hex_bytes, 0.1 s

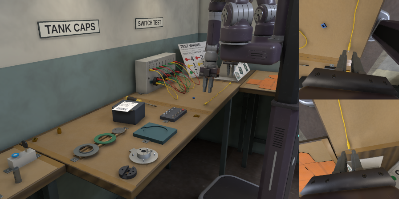R 551 390 1665, 9 98 15, -85 -1 53, 18. L 304 388 1275, -10 98 -15, 83 0 -55, 18. Base. Camera 468, -1 32 95, 100 2 0

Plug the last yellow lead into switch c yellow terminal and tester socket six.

803802812800800800CE080C7FB80F800800800CE0800800800
